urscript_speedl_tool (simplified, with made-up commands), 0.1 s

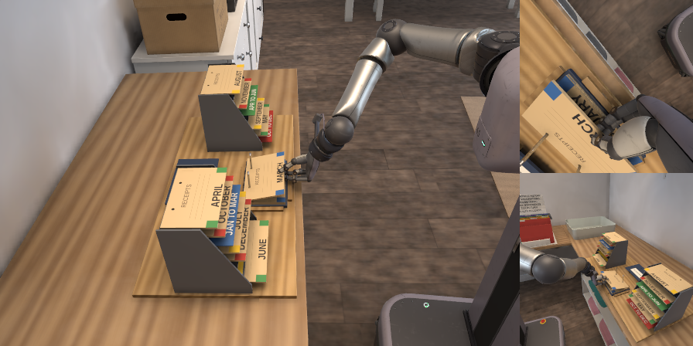R 19 747 902, -96 28 6, 28 96 -2, 0, tips 13 33 104, 18 44 105, 6 44 104, -8 32 49. Base. Camera 1561, -4 64 77, 100 6 0

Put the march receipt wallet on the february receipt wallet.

speedl(in_tool([0.000, 0.001, -0.009, 0.00, 0.00, 0.00]), a=5)
rq_move(255)
set_thumb([-0.006, -0.022, 0.017])
set_index([0.002, 0.011, 0.005])
set_middle([0.006, 0.016, 0.004])
set_ring([0.000, 0.000, 0.000])
set_base([0.000, 0.000, 0.00])
